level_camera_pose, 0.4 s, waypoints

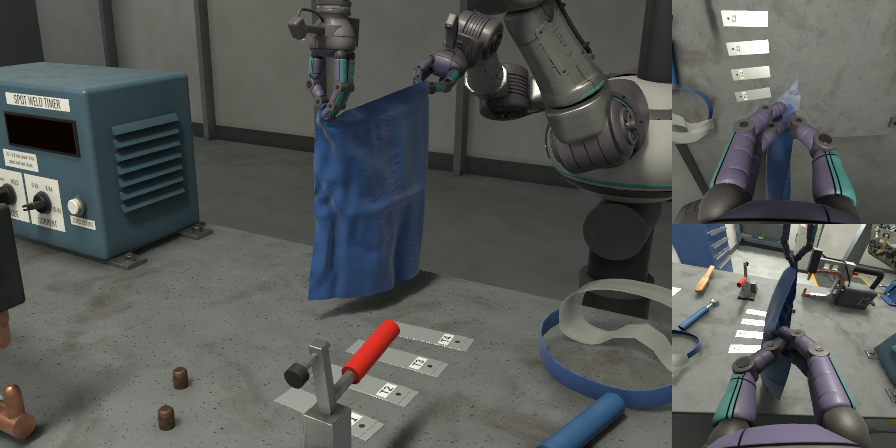R 113 141 945, -54 33 -77, -84 -23 49, 0, tips 0 -2 96, 8 1 98, -8 -1 96. L -11 137 780, -7 99 -11, -76 1 65, 0, tips 0 4 97, 8 -4 98, -8 1 98. Camera 1272, -1 33 94, 100 2 0
R528535486446533423416477549000t500500500i500500500m500500500 L497534445493599489424501565000t500500500i500500500m500500500

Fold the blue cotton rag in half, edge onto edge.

R529532485447534422415483551000t500515491i500486492m500490494 L497532443493599489423502564000t500483490i500515492m500513493
